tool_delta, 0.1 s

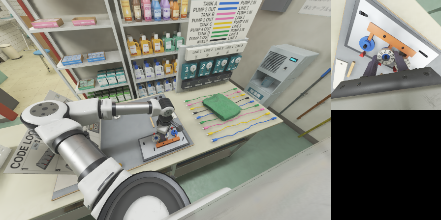R 0 565 336, 0 100 0, -41 0 -91, 45. Base. Camera 629, 0 73 68, 100 0 0

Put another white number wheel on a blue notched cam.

R500500506500500500491 B500500500
